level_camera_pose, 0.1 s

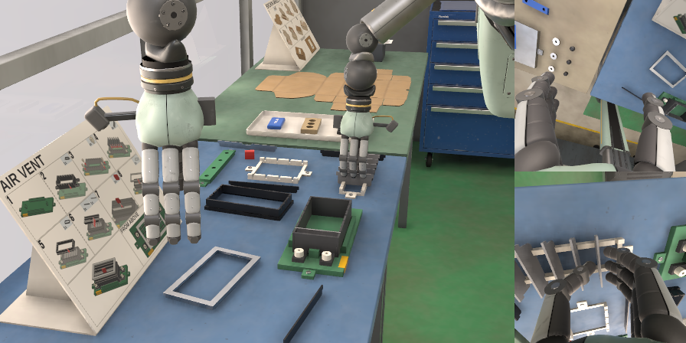R 224 634 1526, -4 99 -15, -27 -15 -95, 13, tips 0 -16 145, 23 14 146, 0 14 146, -23 15 147. L -107 354 757, 0 100 -1, -6 1 100, 126, tips 0 76 145, 23 -74 147, 0 -74 147, -23 -74 147. Base. Camera 679, -1 38 92, 100 2 0
R556658632496599485473485405013t500500500i500500500m500500500r500500500 L473588439500600499494501600126t500500500i500500500m500500500r500500500 B500500500

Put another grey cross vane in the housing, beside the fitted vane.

R556659631496599486473485405013r500499500
